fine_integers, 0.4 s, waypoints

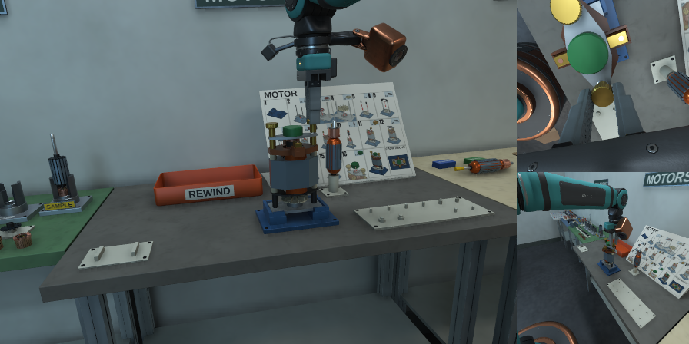R 677 -41 221, 0 0 -100, 90 -43 0, 23. Base. Camera 110 379 313, 86 -43 -28, -47 -88 -6
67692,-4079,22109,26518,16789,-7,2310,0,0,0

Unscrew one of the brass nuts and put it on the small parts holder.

67692,-4079,22109,16845,26520,-9,1192,-10,-16,1
